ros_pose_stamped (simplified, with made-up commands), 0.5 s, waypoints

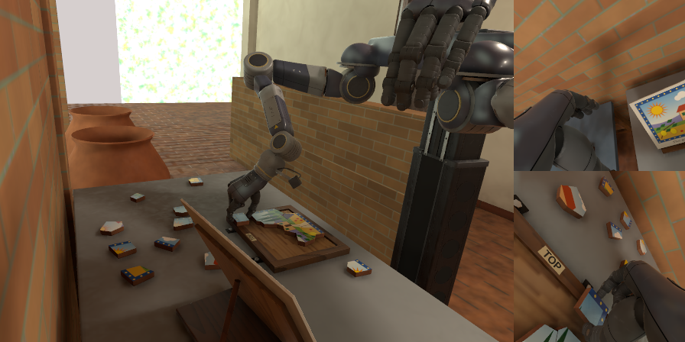R 451 -121 36, 2 -32 -95, 97 24 -6, 24, tips 16 20 125, 15 74 125, 6 45 63, -10 43 56, -22 42 51. L 402 411 443, 0 0 -100, -87 -50 0, 96, tips 15 12 123, 21 -106 124, 4 -106 125, -13 -107 122, -28 -104 102. Base. Camera 696 745 475, -30 -90 -32, -95 30 6
right_pose: {position: {x: 0.4505, y: -0.1213, z: 0.0365}, orientation: {x: 0.604, y: 0.780, z: -0.119, w: 0.108}}
right_gripper: {position: 0.0239}
right_thumb: {thumb_x: 0.0161, thumb_y: 0.0203, thumb_z: 0.1246}
right_index: {index_x: 0.0150, index_y: 0.0736, index_z: 0.1251}
right_middle: {middle_x: 0.0061, middle_y: 0.0448, middle_z: 0.0632}
right_ring: {ring_x: -0.0102, ring_y: 0.0426, ring_z: 0.0556}
right_little: {little_x: -0.0218, little_y: 0.0419, little_z: 0.0510}
left_pose: {position: {x: 0.4020, y: 0.4107, z: 0.4428}, orientation: {x: -0.866, y: 0.500, z: -0.002, w: 0.000}}
left_gripper: {position: 0.0960}
left_thumb: {thumb_x: 0.0150, thumb_y: 0.0120, thumb_z: 0.1231}
left_index: {index_x: 0.0211, index_y: -0.1057, index_z: 0.1242}
left_middle: {middle_x: 0.0040, middle_y: -0.1062, middle_z: 0.1253}
left_ring: {ring_x: -0.0125, ring_y: -0.1069, ring_z: 0.1216}
left_little: {little_x: -0.0281, little_y: -0.1044, little_z: 0.1022}
base: {forward: 0.0000, left: 0.0000, turn_left: 0.000}

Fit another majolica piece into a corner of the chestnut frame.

right_pose: {position: {x: 0.4427, y: -0.1209, z: 0.0414}, orientation: {x: 0.596, y: 0.783, z: -0.165, w: 0.070}}
right_gripper: {position: 0.0253}
right_thumb: {thumb_x: 0.0160, thumb_y: 0.0190, thumb_z: 0.1246}
right_index: {index_x: 0.0151, index_y: 0.0737, index_z: 0.1251}
right_middle: {middle_x: 0.0061, middle_y: 0.0443, middle_z: 0.0688}
right_ring: {ring_x: -0.0102, ring_y: 0.0400, ring_z: 0.0602}
right_little: {little_x: -0.0218, little_y: 0.0413, little_z: 0.0545}
left_pose: {position: {x: 0.4018, y: 0.4109, z: 0.4428}, orientation: {x: -0.866, y: 0.500, z: -0.002, w: 0.000}}
base: {forward: -0.0001, left: -0.0002, turn_left: 0.000}
